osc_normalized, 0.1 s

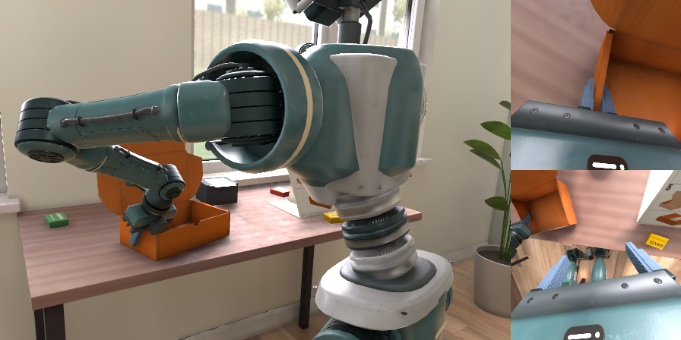R 343 -266 296, 15 17 -97, 1 -98 -17, 103. L 495 116 31, 59 0 -81, 0 -100 -1, 9. Base. Camera -316 641 410, 63 -75 -20, -76 -65 4

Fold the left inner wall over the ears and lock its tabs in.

[0.000, 0.000, 0.000, 0.000, 0.000, 0.000, -0.87, 0.000, 0.000, 0.000, 0.000, 0.000, 0.000, 0.93, 0.000, 0.000, 0.000]
